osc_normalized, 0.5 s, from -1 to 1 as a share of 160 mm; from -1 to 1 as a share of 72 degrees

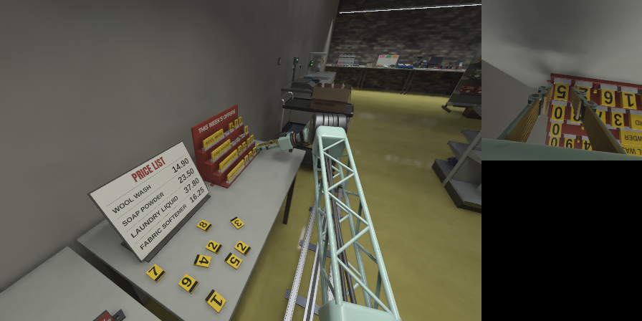R 1113 -431 55, 69 58 -43, -64 77 1, 48. Base. Head -23 32. Camera 62 175 689, 78 -33 -53, -39 -92 0

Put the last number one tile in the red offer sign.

[-0.122, -0.060, 0.124, -0.020, 0.008, 0.003, 0.46, 0.000, 0.000, 0.000, 0.000, 0.000]
